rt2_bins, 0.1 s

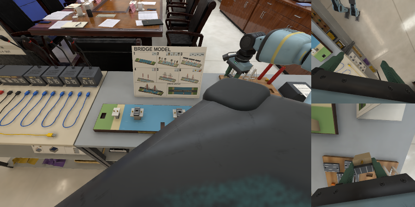R 298 -716 940, 1 0 -100, 92 -40 1, 50. L 358 303 1180, 0 0 -100, 0 100 0, 110. Base. Head -38 51. Camera 127 -47 1388, 50 -39 -78, -61 -79 0

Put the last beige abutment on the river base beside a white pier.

0 133 149 133 128 128 148 163 128 128 128 128 128 128 0 128 128 128 128 128
